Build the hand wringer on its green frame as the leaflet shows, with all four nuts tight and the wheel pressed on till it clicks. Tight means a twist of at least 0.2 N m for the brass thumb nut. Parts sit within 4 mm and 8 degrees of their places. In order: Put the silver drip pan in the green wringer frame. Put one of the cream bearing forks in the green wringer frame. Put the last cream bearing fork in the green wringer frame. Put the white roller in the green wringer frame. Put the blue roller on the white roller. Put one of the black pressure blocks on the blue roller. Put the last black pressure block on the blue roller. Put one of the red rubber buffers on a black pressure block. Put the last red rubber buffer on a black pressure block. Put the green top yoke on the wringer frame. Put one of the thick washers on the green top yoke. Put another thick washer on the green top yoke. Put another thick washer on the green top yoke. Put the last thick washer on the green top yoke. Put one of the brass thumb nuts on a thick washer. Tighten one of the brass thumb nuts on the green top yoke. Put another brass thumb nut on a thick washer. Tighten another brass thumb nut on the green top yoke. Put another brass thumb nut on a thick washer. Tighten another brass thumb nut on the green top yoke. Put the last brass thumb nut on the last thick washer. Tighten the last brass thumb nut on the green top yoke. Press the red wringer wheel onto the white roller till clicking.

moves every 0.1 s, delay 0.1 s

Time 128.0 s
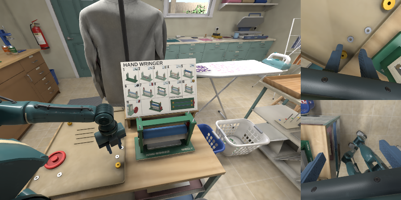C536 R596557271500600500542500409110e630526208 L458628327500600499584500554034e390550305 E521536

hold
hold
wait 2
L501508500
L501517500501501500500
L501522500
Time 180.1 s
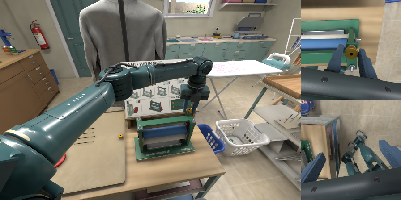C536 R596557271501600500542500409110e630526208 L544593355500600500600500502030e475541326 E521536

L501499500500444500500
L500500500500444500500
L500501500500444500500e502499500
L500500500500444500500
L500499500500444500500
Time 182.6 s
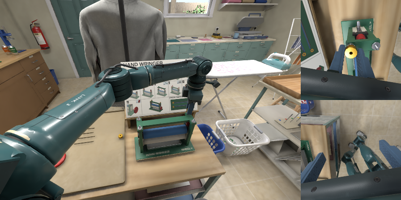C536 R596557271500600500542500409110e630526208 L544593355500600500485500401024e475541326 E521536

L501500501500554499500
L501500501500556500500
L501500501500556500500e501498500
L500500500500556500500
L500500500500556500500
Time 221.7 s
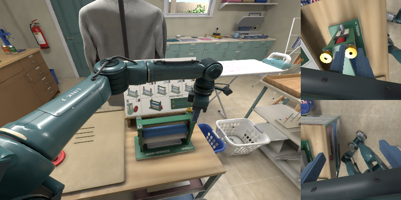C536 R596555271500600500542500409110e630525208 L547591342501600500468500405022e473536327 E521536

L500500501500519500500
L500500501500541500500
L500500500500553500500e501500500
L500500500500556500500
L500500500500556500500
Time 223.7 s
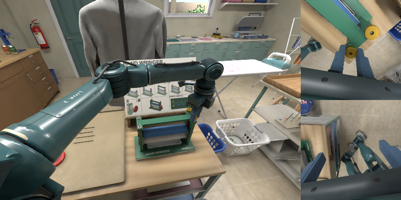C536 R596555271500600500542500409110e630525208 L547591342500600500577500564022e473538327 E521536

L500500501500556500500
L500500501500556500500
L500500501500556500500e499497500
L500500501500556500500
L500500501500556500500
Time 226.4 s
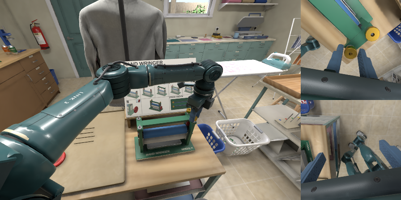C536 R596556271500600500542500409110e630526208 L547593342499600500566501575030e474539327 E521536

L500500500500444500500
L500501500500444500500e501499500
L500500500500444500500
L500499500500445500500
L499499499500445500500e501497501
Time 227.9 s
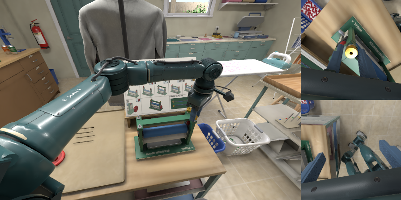C536 R596555271500600500542500409110e630525208 L547591342501600500436500423030e473536327 E521536

L500500500500483500500
hold
L501500500500501500500
L501500500500517500500
L501500500500540500500
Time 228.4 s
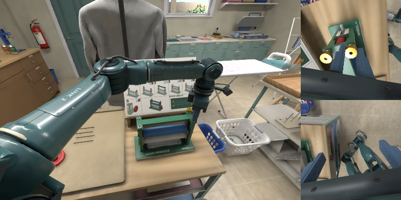C536 R596555271500600500542500409110e630525208 L547591342500600500467500406022e473535327 E521536

L500500500500553500500
L500500500500556500500e499499500
L500500500499556500500
L500500500499556500500
L500500500499556500500
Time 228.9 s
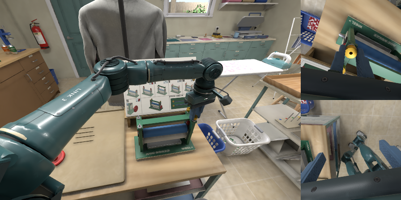C536 R596555271500600500542500409110e630525208 L547591342500600500405500469022e473536327 E521536

L500500500500555500500e502499500
L500500500500555500500
L500500500500556500500
L499500500500556500500
L499500500500556500500e500498500
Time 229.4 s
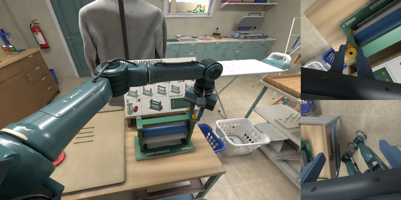C536 R596555271500600500542500409110e630525208 L547592342500600500426500567022e473537327 E521536

L499500500500556500500
L499500501500556500500
L499500501500556500500
L499500501500556501500e502500500
Re500499500 L499500501500555501500
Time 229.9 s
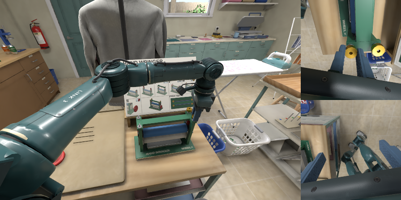C536 R596555271500600500542500409110e630525208 L547591342500600500522500597022e473538327 E521536

L499500501500555500500e499497500
L499500501500556500500
L500500501500556500500
L500500501500556500500
L500500502500556500500e499498500
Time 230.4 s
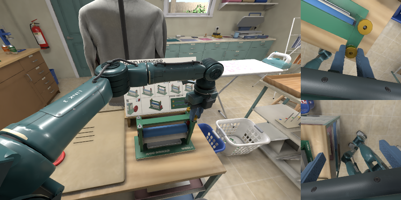C536 R596555271500600500542500409110e630525208 L547591342500600501596500529022e473538327 E521536

L500500502500556500500
L500500502500555500500
L500500501500555500500
L500500501500555500500e500497500
L501500501500539500500
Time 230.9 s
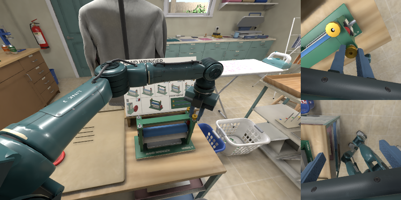C536 R596554271500600500542500409110e630524208 L547591342500600501572500431022e473538327 E521536

L501500501500516500500
hold
hold
L501500501500500500500
hold
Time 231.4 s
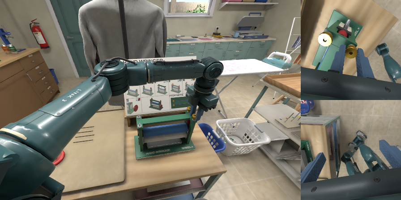C536 R596554271500600500542500409110e630524209 L547590342501600500544500410022e473536327 E521536

hold
L501500501500499500515
L501500501500499500508
hold
hold
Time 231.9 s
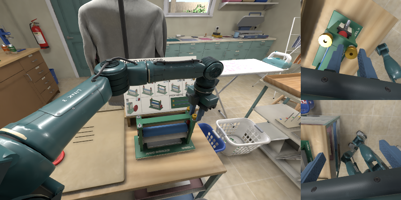C536 R596554271500600500542500409110e630524208 L547590342500600500544500410030e473536327 E521536

L500500500500490500500
L500500500500468500500
L500500500500450500500
L500500500500445500500e502498500
L499500500500444501500
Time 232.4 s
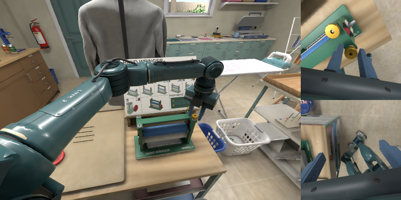C536 R596554271500600500542500409110e630524208 L547590342500600500584500445030e473537327 E521536

L499500500501444501500
L500500500501444500500e499496499
L500500500500445500500
L500499500500444500500
L501499499500444500500
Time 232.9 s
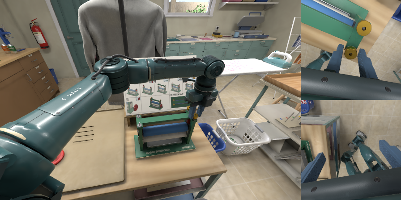C536 R597553271500600500542500409110e630524209 L546589342499600500589501546030e473535326 E521536

L500501500500444500500e500498500
L499501500500444500500
L499500500500444500500
L500500500500445500500e500499500
L500500500500445500500
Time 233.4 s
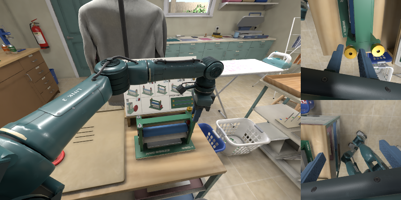C536 R596554271500600500542500409110e630524208 L547590342499600499504501600030e473535326 E521536

L500500500500444500500e500496500
L500500500500444500500
L500500500500444500500
L500500500500444500500
L500500500500444500500e500496500
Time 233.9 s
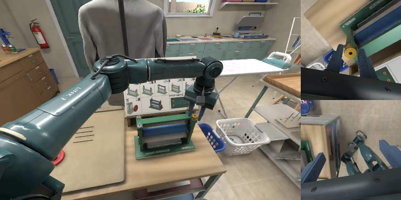C536 R596554271500600500542500409110e630524208 L547590342500600499415501552030e473534326 E521536

L500500500500445500500
L500500500500445500500
L500500500500444500500e500497500
L500500500500444500500
L500500499500444500500
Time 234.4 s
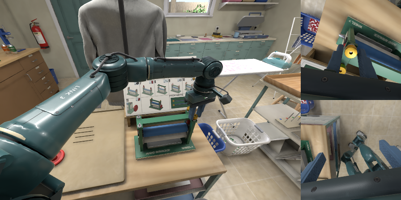C536 R596554271500600500542500409110e630524208 L547590342501600499408501461030e473533326 E521536

L500500500500444500500e500494499
L500500500500455500470
L501499500500477500500
L500500500
hold
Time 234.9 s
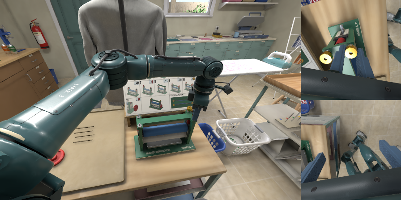C536 R596554271500600500542500409110e630524209 L547590342501600500468500405023e473531326 E521536

L500500500500511500500
L500500500500533500500
L500500500500550500500
L500500500500555500500e500501500
L500500500500555500500
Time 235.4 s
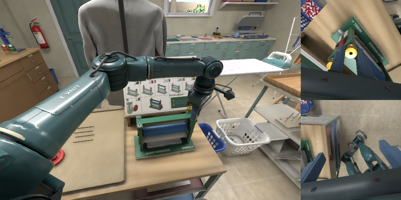C536 R596554271500600500542500409110e630524209 L547590342501600500424500436022e473532326 E521536

L500500500500556500500
L500500500500556500500
L500500500500556500500e501502500
L500500500500556500500
L500500500500556500500
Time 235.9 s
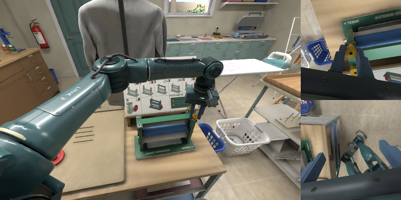C536 R596554271500600500542500409110e630524208 L547590342500600499406500535022e473534326 E521536

L499500500500556500500e500499500
L499500500500556500500
L499500500500556500500
L499500501500556500500
L499500501499556500500e501500500
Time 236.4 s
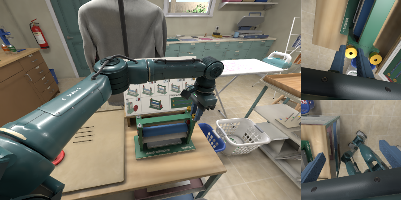C536 R596554271500600500542500409110e630524208 L547590342500600500485500599022e473535326 E521536

L499500501500555500500
L499500501500555500500
L499500501500556501500
L500500501500556500500e502500500
L500500501500556500500
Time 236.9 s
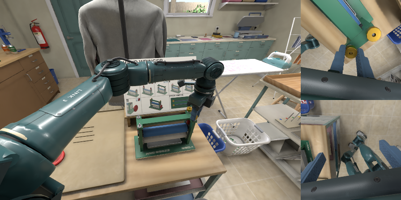C536 R596554271500600500542500409110e630524208 L547591342500600500578500562022e473536326 E521536

L500500501500556500500
L500500501500556500500e500498500
L500500501500556500500
L500500501500556500500
L500500501500555500500
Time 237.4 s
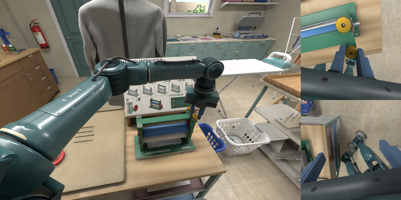C536 R596554271500600500542500409110e630524209 L547590342500600501592500462022e473536327 E521536

L500500501500555500500e499498500
L500500501500545500500
L501500501500524500500
hold
hold
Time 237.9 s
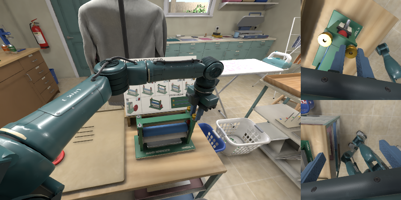C536 R597553271500600500542500409110e630524209 L547590342500600501543500410022e473536327 E521536

hold
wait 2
L501500501500499500514
L501500501500499500508
hold
hold
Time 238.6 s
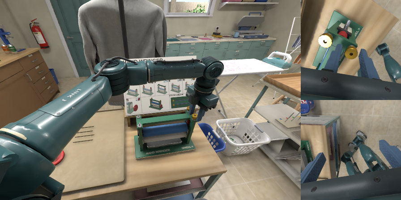C536 R596554271500600500542500409110e630524208 L547590342500600501543500410031e473536326 E521536

L500500500500496500500
L500500500500477500500
L500500500500456500500
L500500500500446500500
L500500500500444500500e502498500
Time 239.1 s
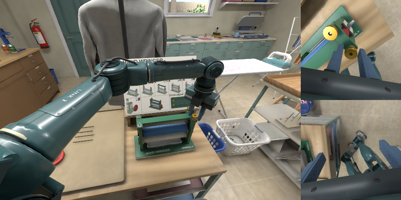C536 R596553271500600500542500409110e630524209 L547590342500600501578500438030e473536326 E521536

L499500500500444500500
L499500500500444500500e501496500
L500501500500444500500
L500499500500445500500
L500500499500445500500
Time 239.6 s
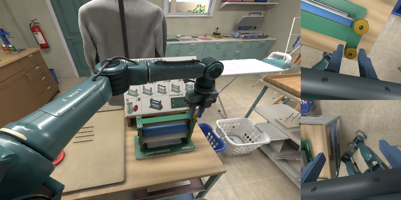C536 R596554271500600500542500409110e630524208 L547591342500600500593500538030e473536326 E521536

L500500500500444501500e502498499
L500500500500444501500
L500500500500444500500e501497500
L500500499500444500500
L500499500501444500500
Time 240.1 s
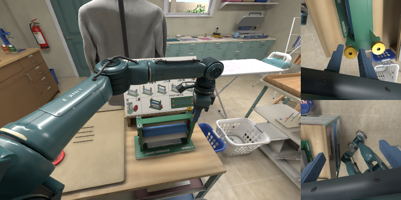C536 R596554271500600500542500409110e630524208 L547591342499600499513501599030e474535326 E521536

L500500500500445500500e499497500
L500501500500445500500
L500500500500444500500
L500500500500444500500e499497500
L500500500500444500500
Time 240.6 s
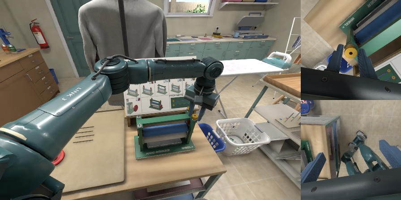C536 R596554271500600500542500409110e630524208 L547591342500600499420501560030e473535326 E521536

L500500500500444500500
L500500500500444500500
L500500500501444500500e500496500
L500500500501444500500
L500500500500445500500e500494499
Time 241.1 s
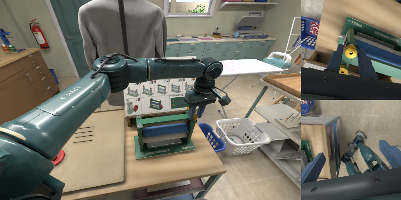C536 R596554271500600500542500409110e630524208 L547591342501600500409501459030e473533326 E521536

L500500500500445500500
L500499500500448500470
L500500499500467500500
hold
hold
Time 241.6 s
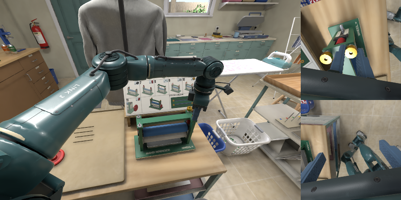C536 R596553271500600500542500409110e630524209 L547590342500600500467500406022e473531326 E521536

L500501500500504500500
L500501500500524500500
L500501500500545500500e500500500
L500501500500554500500
L500500500500556500500
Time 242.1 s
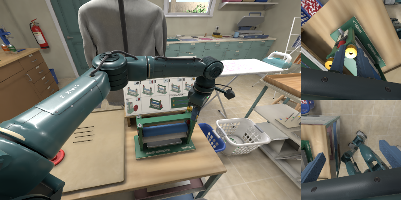C536 R596554271500600500542500409110e630524209 L547590342500600500429500430022e473532326 E521536

L500500500499556500500
L500500500499556500500e500502500
L500500500500556500500
L500500500500556500500
L500500500499556500500e501503500
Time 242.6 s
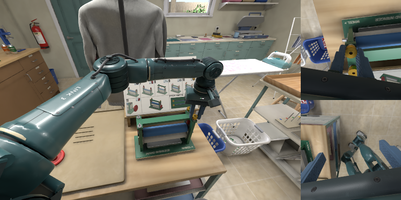C536 R596554271500600500542500409110e630524208 L547591342500600500401500517022e473534326 E521536

L500500500499556500500
L499500500500556500500
L499500500500556500500e500500500
L499500501500557500500
L500500501499557500500
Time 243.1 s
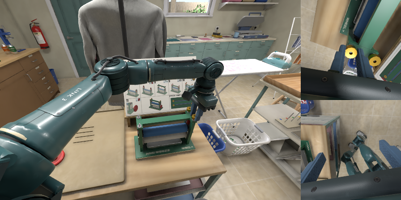C536 R596554271500600500542500409110e630524208 L547590342500600500477500597022e473535326 E521536

L500500501499556500500e502501500
L500500501500556500500
L499500501500556500500
L499500501500556500500e498499500
L500500501500556500500
